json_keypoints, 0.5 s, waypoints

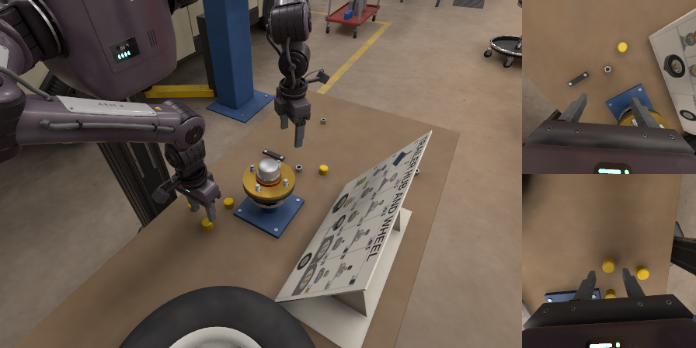R 365 -115 67, 0 1 -100, -100 3 0, 48. L 458 173 168, 0 -1 -100, 82 -58 1, 80. Base. Camera 763 -406 664, -41 57 -71, 83 55 -4
{"right": {"points": [364.3, -115.8, 186.6, 399.0, -115.9, 66.8, 330.8, -114.0, 66.4]}, "left": {"points": [457.4, 174.0, 287.7, 498.7, 144.4, 168.0, 416.8, 202.5, 167.4]}, "base": [0.0, 0.0, 0.000]}

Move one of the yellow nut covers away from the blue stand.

{"right": {"points": [364.9, -116.5, 187.2, 399.2, -116.4, 67.2, 331.0, -114.6, 67.1]}, "left": {"points": [456.5, 182.5, 266.2, 498.5, 153.1, 146.4, 415.8, 211.7, 146.0]}, "base": [-0.1, -0.2, 0.000]}
